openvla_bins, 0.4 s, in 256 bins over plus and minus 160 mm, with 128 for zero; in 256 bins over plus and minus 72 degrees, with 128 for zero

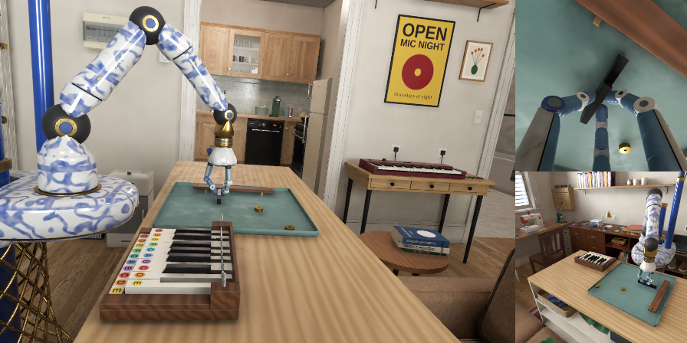R -121 65 1113, -7 97 21, 99 5 10, 14, tips 0 -17 147, 12 8 146, -11 7 146. Base. Camera 1209, 8 -97 -22

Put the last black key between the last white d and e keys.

130 114 124 128 128 128 1 128 128 129 127 128 128 129 128 128 128 128 128
